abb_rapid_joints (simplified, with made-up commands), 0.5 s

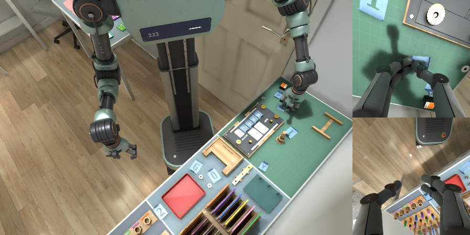R joints -5 11 114 12 -109 -85, 381 -280 202, 0 0 -100, 0 100 0, 41, tips 0 -30 145, 12 28 147, -12 28 147. L joints -38 47 82 52 -47 43, 175 526 26, 0 0 -100, -64 -77 0, 0, tips 0 9 146, 12 -7 148, -12 -7 148. Torso joints 911. Base. Camera 738 -23 1069, -50 -2 -87, 12 99 -10
T_ROB_R: MoveAbsJ [-5.0,11.2,114.1,11.7,-108.7,-85.2], v10, fine, tool0;
T_ROB_R: g_MoveTo 40.7;
T_ROB_R: Set_thumb [0.0,-29.5,145.5];
T_ROB_R: Set_index [11.5,28.3,146.6];
T_ROB_R: Set_middle [-11.5,28.3,146.6];
T_ROB_L: MoveAbsJ [-37.6,47.0,82.2,52.0,-47.4,42.8], v10, fine, tool0;
T_ROB_L: g_MoveTo 0.0;
T_ROB_L: Set_thumb [0.0,9.0,146.3];
T_ROB_L: Set_index [11.5,-7.1,147.8];
T_ROB_L: Set_middle [-11.5,-6.9,147.9];
Set_torso [910.5];
Set_base [0.0,0.0,0.0];

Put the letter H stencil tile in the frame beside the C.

T_ROB_R: MoveAbsJ [-5.0,11.3,114.0,11.9,-108.7,-85.2], v10, fine, tool0;
T_ROB_R: g_MoveTo 41.5;
T_ROB_R: Set_index [11.5,28.5,147.0];
T_ROB_R: Set_middle [-11.5,28.5,147.0];
T_ROB_L: MoveAbsJ [-46.1,55.7,98.5,48.3,-48.6,58.6], v150, fine, tool0;
T_ROB_L: Set_thumb [0.0,2.1,143.7];
T_ROB_L: Set_index [11.5,-2.2,145.0];
T_ROB_L: Set_middle [-11.5,-1.4,145.3];
Set_base [0.1,0.0,0.0];
